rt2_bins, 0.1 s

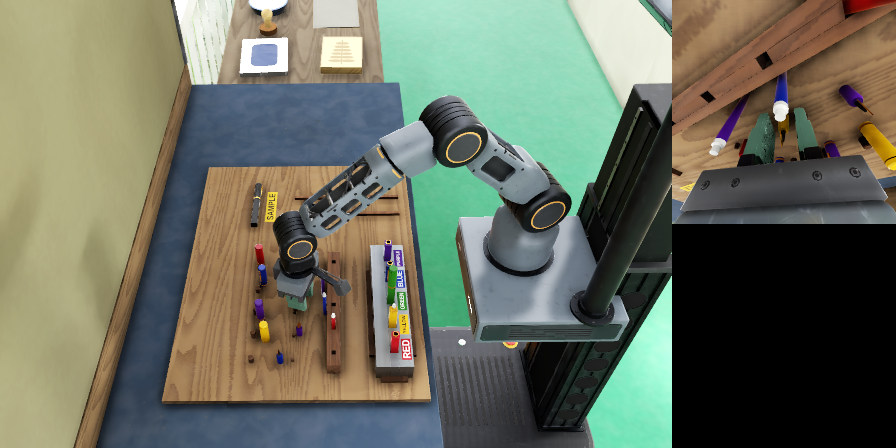R 546 155 37, 0 0 -100, 33 95 -1, 27. Base. Camera 466 934 1088, 0 -68 -73, -100 0 -1

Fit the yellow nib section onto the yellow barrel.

0 128 128 128 128 128 128 233 128 128 128
